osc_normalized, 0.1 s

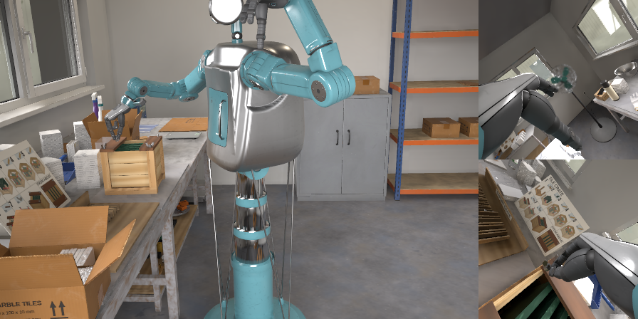R 440 -358 248, 3 0 -100, 100 -1 3, 0, tips 15 41 125, 17 54 126, 6 44 63. L 215 563 652, 40 32 -86, -57 -64 -51, 96, tips 15 12 123, 21 -106 124, 4 -106 125. Base. Camera 653 1566 666, -35 -90 -27, -93 37 -3

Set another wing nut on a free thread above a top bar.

[-0.006, -0.120, 0.005, 0.005, -0.001, 0.177, 1.00, 0.000, 0.000, 0.000, 0.000, 0.000, 0.000, 0.000, 0.000, 0.000, 0.000, 0.000, 0.000, 0.000, 0.000, 0.000, -1.00, 0.000, 0.000, 0.000, 0.000, 0.000, 0.000, 0.000, 0.000, 0.000, 0.000, 0.000, 0.000]
